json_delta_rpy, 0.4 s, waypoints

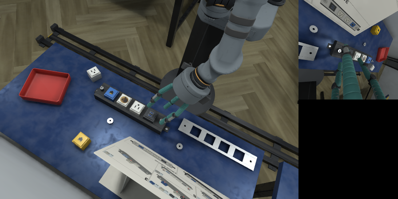R 598 -23 104, 30 -36 -89, 88 -26 40, 70. Camera 916 53 751, -46 -18 -87, -49 87 8

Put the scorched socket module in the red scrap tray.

{"arm": {"position": {"x": 7.6, "y": -150.5, "z": 4.2}, "rotation": {"roll": -13.9, "pitch": 8.7, "yaw": -15.2}}}
